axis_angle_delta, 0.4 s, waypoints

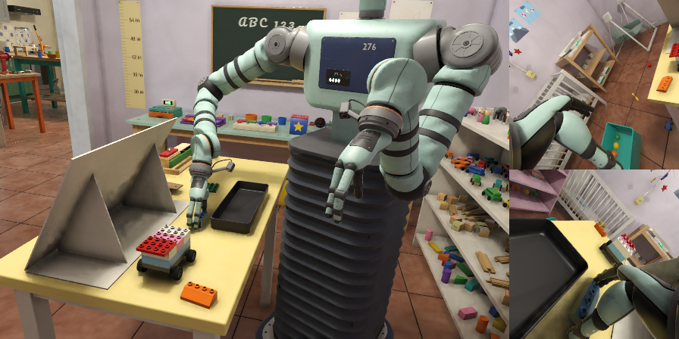R 361 -272 14, 0 0 -100, 88 48 0, 79, tips 13 -6 104, 18 85 105, 3 86 105. L 471 172 243, 0 0 -100, -100 0 0, 81, tips 13 10 103, 18 -89 104, 3 -90 105. Base. Camera 938 341 457, -75 -57 -33, -61 79 5

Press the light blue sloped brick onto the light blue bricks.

right position: 0.0 0.0 0.0; gripper: 6.4; thumb: 0.0 0.9 0.0; index: 0.0 -1.0 0.0; middle: 0.0 -0.8 0.0
left position: 0.0 0.0 0.0
base: 0.0 0.0 0.0
